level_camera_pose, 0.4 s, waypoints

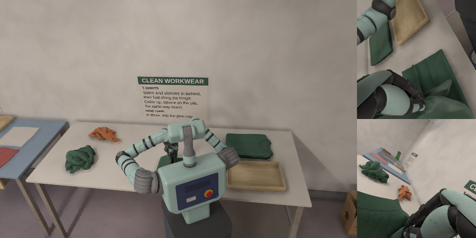R -100 1186 1600, -42 90 7, -74 -39 55, 0, tips 14 27 104, 18 38 104, 3 36 104. L -128 1187 1376, -42 90 7, -85 -37 -37, 0, tips 13 -41 104, 18 -52 105, 4 -50 106. Base. Camera 1449, -3 55 83, 100 6 0
R475797650458590507426461555000t500500500i500500500m500500500 L468797594458590507415463463000t500500500i500500500m500500500 B500500500

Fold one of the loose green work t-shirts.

R474797650458591507426461555000t505539477i496476484m502488492 L467797594458590507415463463000t506462474i498526486m501516492 B500501500
